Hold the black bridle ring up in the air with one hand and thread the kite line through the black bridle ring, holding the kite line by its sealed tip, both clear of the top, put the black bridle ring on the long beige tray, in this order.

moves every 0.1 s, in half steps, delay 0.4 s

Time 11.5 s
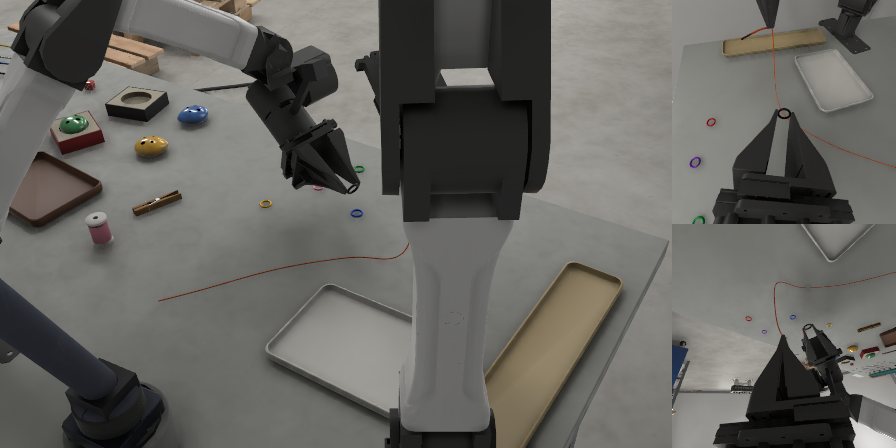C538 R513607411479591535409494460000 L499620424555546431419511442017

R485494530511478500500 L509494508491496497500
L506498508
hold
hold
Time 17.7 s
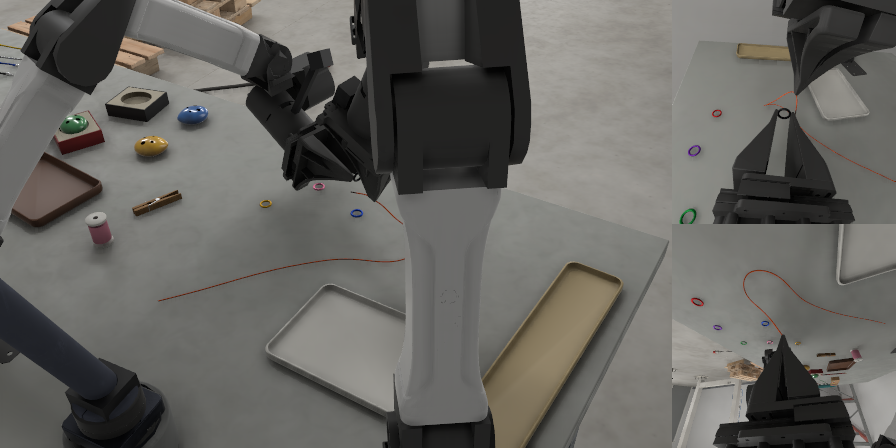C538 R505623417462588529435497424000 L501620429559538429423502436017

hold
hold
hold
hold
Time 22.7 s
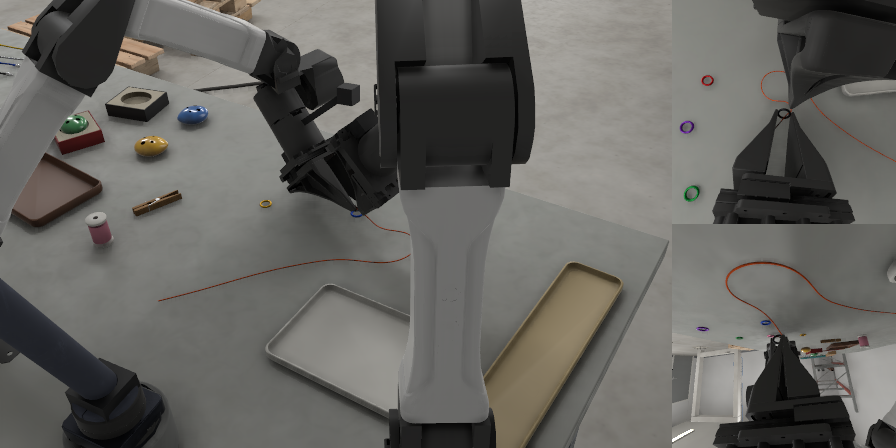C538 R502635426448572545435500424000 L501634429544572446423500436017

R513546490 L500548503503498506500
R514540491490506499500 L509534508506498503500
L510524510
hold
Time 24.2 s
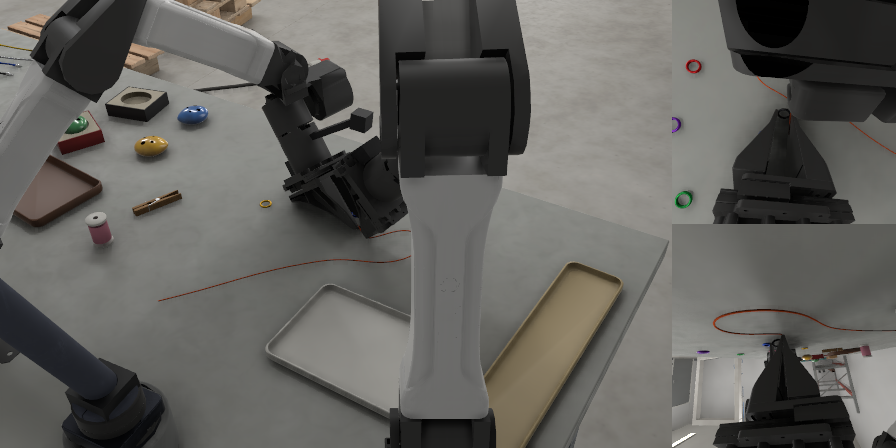C538 R504641423448573543434498425000 L501640429540577450423499436017

R534424483504500490500 L494450497457498472500
R525436488 L496452496459500474500
R517444497504500493500 L494458497462500476500
R511454506506502494500 L496466501466500478500
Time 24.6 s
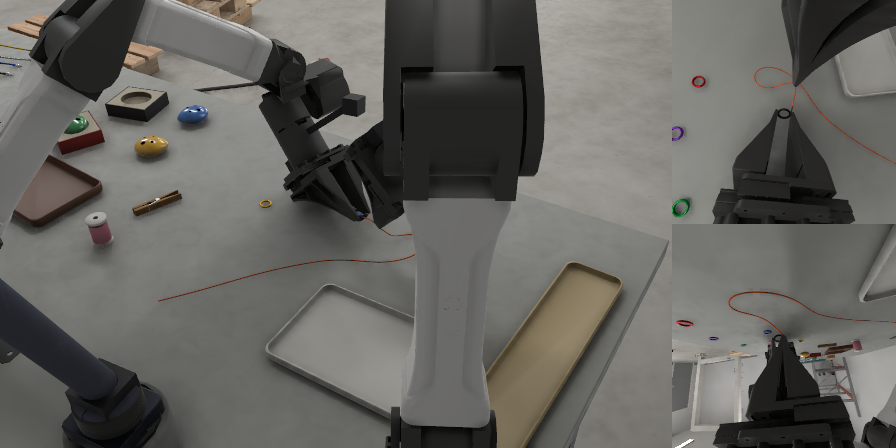C538 R508631418450575542434499425000 L501634428547566441423498437017

R502472516503502497500 L494480503
R496490524501502499500 L494492503479498490500
R493498524
hold
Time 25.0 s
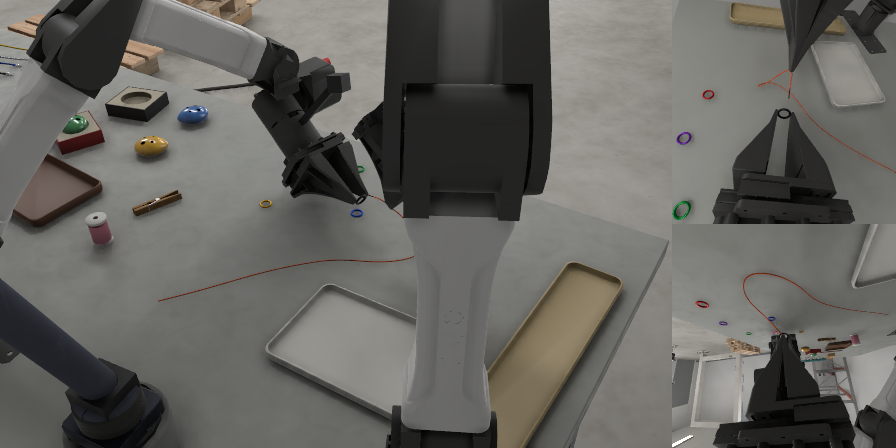C538 R510624417451576543434501425000 L501627428553552433423498437017

hold
R496504516499502499500
hold
hold
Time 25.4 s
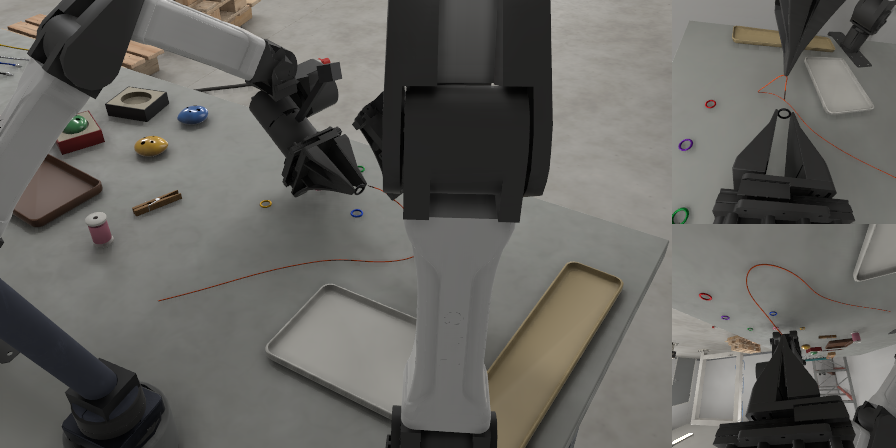C538 R510622418452576544434502425000 L501624428556544430423498437017

hold
R497496520504502499500
R495496526
R490498527
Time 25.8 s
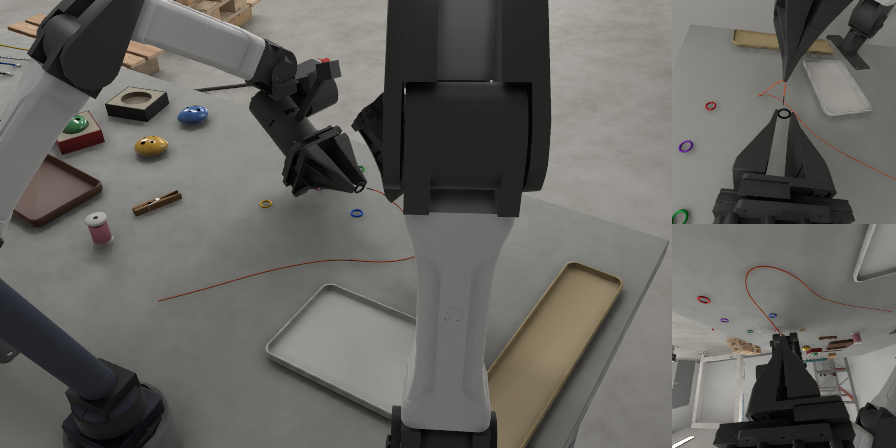C538 R510623418452576543434500425000 L501624428556543430423498437017

R486498526
hold
hold
hold
hold
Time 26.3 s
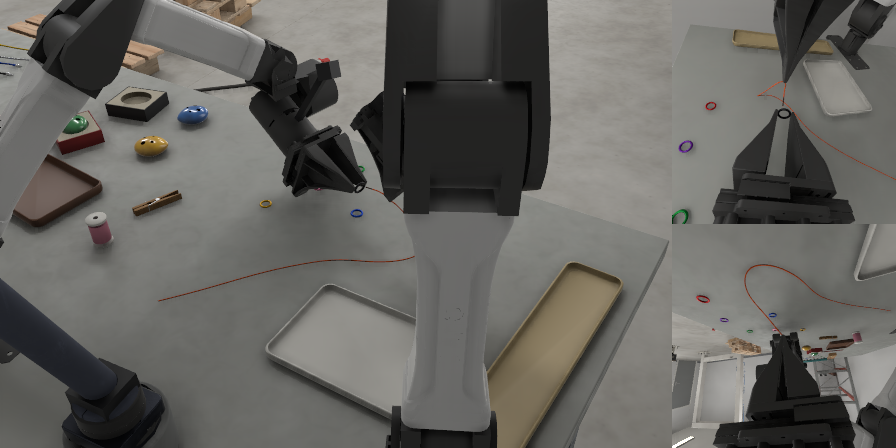C538 R509623419452576543434500425000 L501624428556543429423498437017

R497498523
R495500528
R490500533504502499500
R488500535
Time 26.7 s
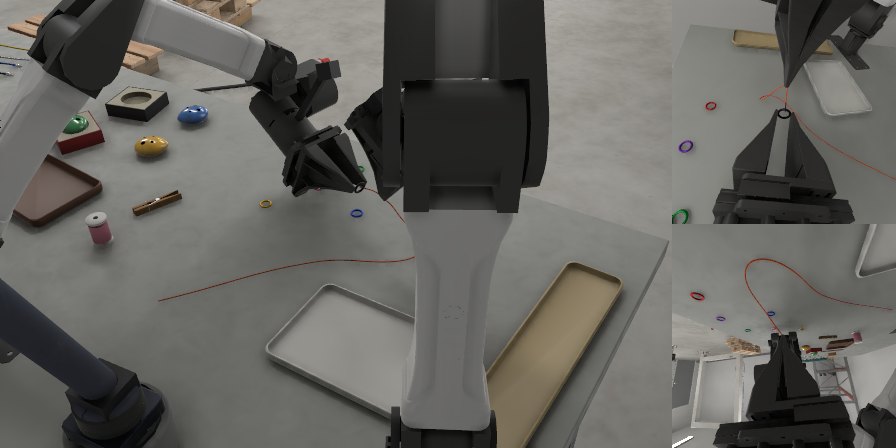C538 R508624420452576543434501425000 L501624428556543429423498437017

R486500537
R486500537
R485500536
R485502533
hold
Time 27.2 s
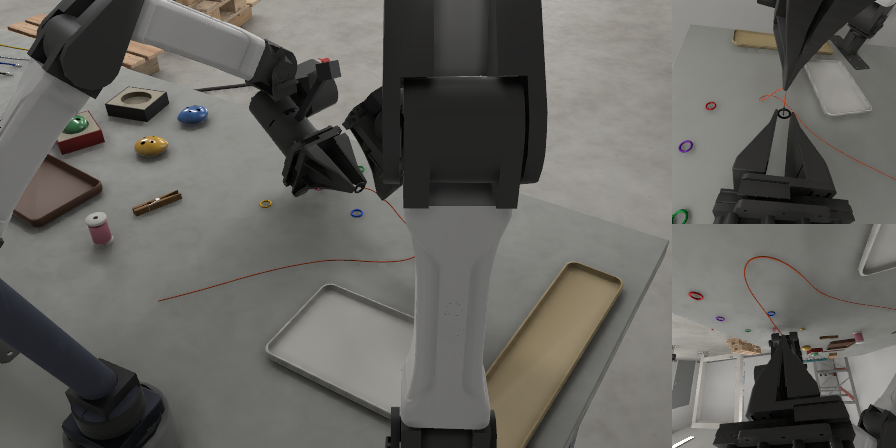C538 R507624421452576543434500425000 L501624428556543429423498437017

hold
hold
hold
R497514511501502499500 L499508501503500503500
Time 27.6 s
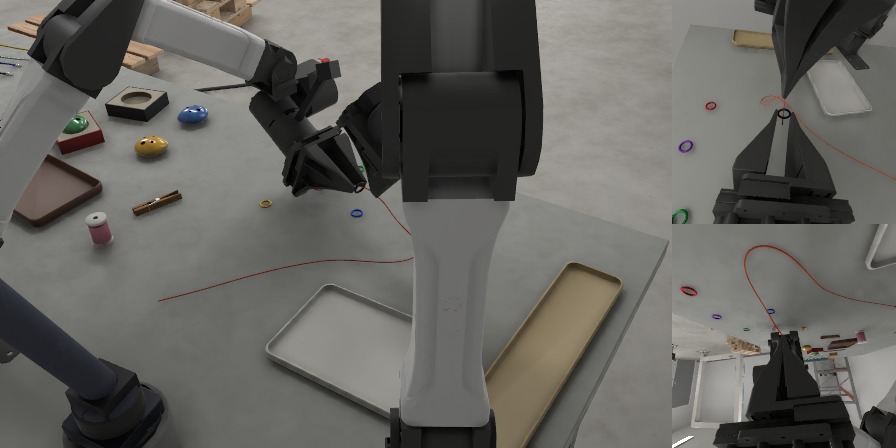C538 R505625423451576543434501425000 L501624428556543429423498437017

R497530503499502499500 L501508501514498506500
R497540503 L501516501520498508500
R497550500 L503524503526498514500
R497560497 L501532504531498517500
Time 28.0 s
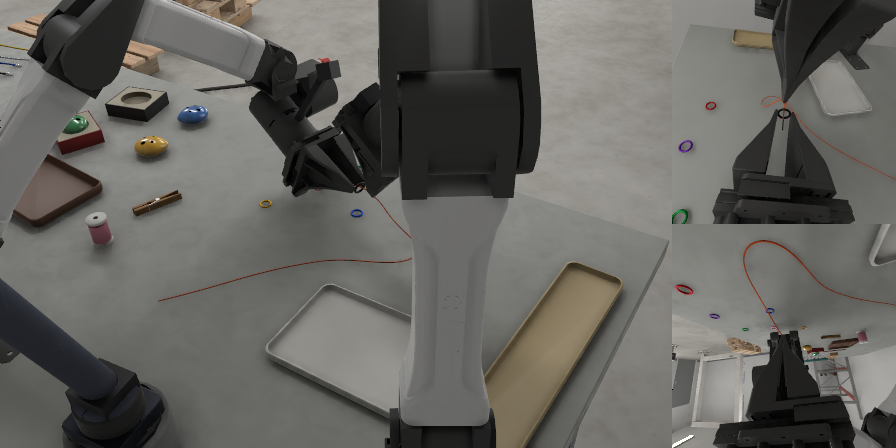C538 R504625424452576543434501425000 L501624428556543430423498437017

R497562497 L501532504533498518500
R497560500 L501532501536500518500
R499558501 L501532501536500518500
R499558501496500499500 L500530500534500517500
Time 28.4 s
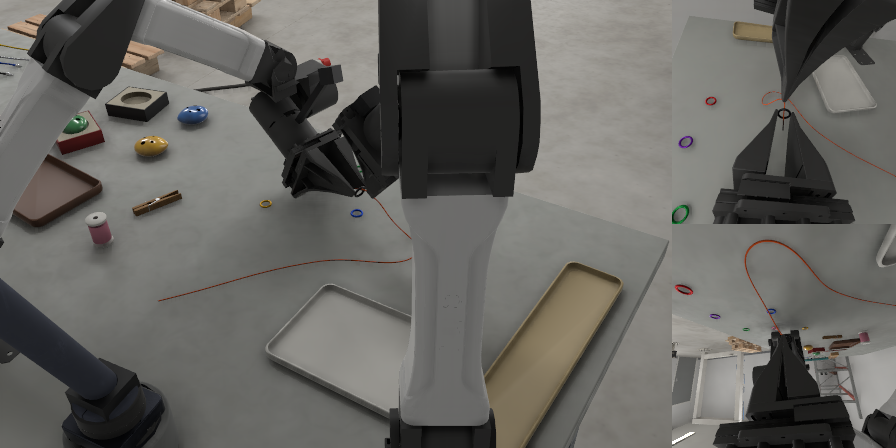C538 R504628424452576544434501425000 L501627428555549432423498436017

R499556499 L500528500531500517500
R499554499 L500522500528500514500
R499550496496502499500 L503518500524500512500
R497544494496502499500 L503510500520500508500
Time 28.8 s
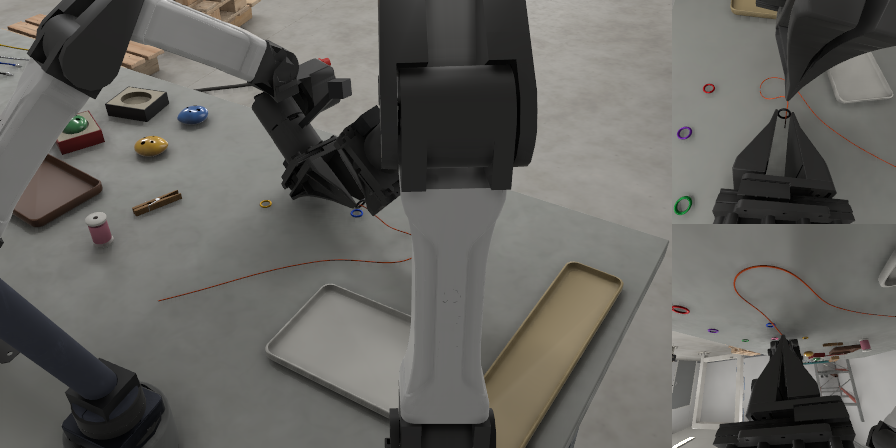C538 R504634424452576543434500425000 L501632428550561438423499436017

R497538494496502499500 L503502500
hold
hold
R497520497496500499500
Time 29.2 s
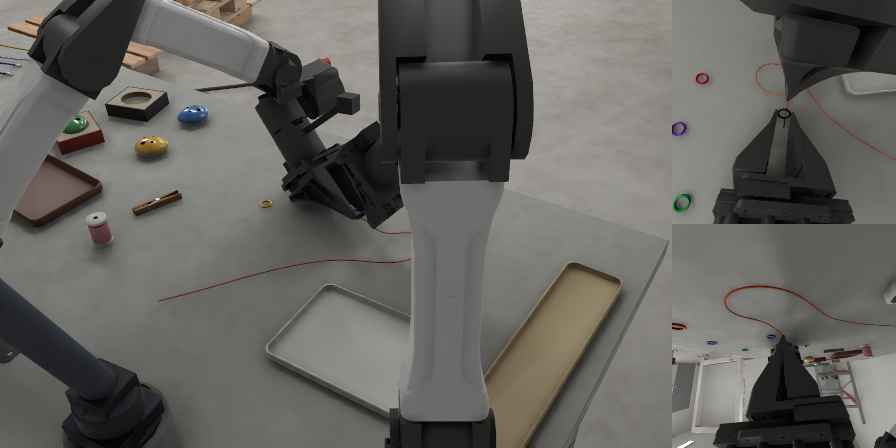C538 R504639423452577542434499425000 L501637428546569444423500437017

hold
L503486500507500499500
hold
hold
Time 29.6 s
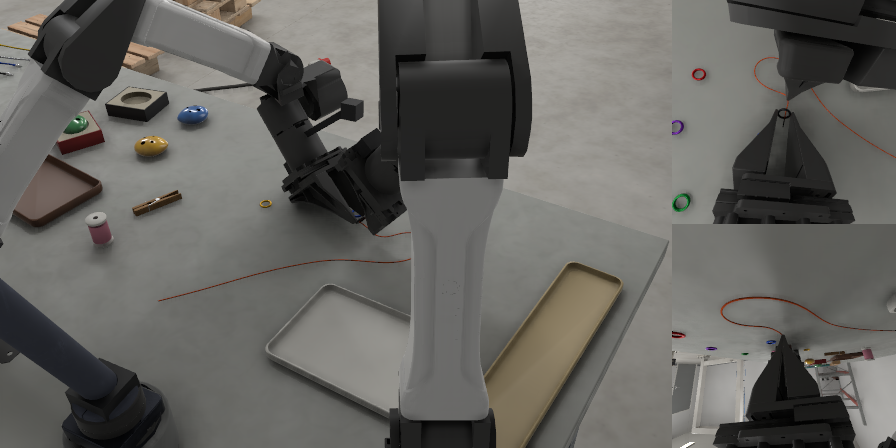C538 R504640424452577542434499425000 L501638428545571445423500437017

R493516501500498500500 L501510496504500501500
R493518507501494501500 L500534494501500504500
R496512518506496500500 L499542493500500506500
R500506531508496500500 L499546493
R502504530 L496548493500500508500
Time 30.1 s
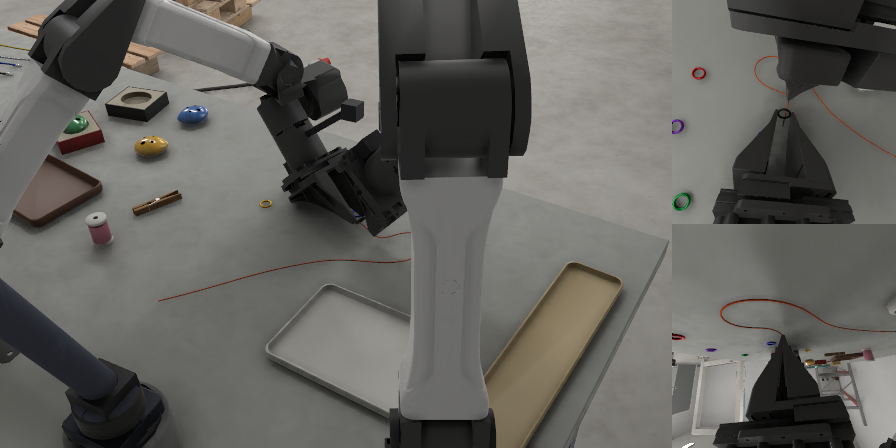C538 R504641424452577541434499425000 L501638428544571446423500437017

R503502528 L496550493
R506504528507498499500 L500544497500500508500
R509504528506500497500 L507536501501500504500
R509504525 L509536503
L509534503
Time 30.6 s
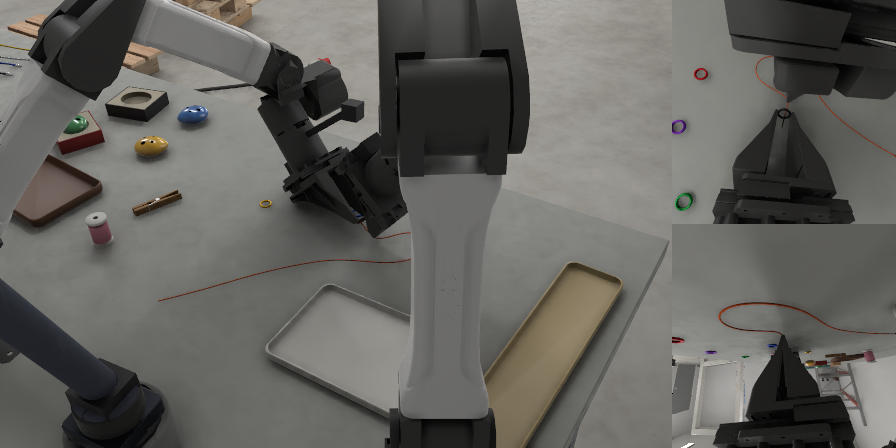C538 R504642424452577542434499425000 L501639429545571446423501436017

hold
hold
hold
hold
